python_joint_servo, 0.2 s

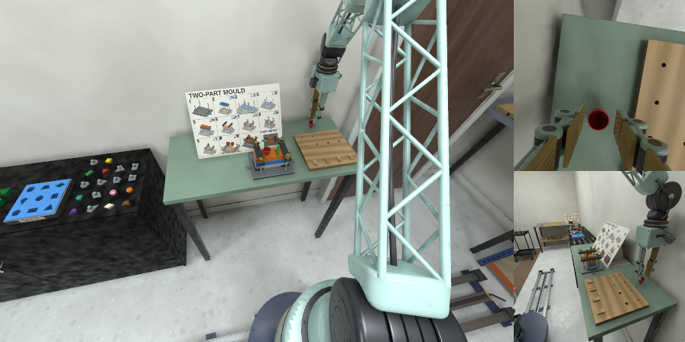R joints 18 52 80 0 48 71, 903 -288 80, 0 0 -100, -100 -1 0, 42. Torso joints 161. Camera 55 195 726, 63 -13 -76, -20 -98 0
arm.servo_j([0.318, 0.902, 1.395, -0.004, 0.842, 1.246])
arm.gripper.move(0.042)
torso.move(0.161)

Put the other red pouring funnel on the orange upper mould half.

arm.servo_j([0.318, 0.919, 1.401, -0.004, 0.818, 1.247])
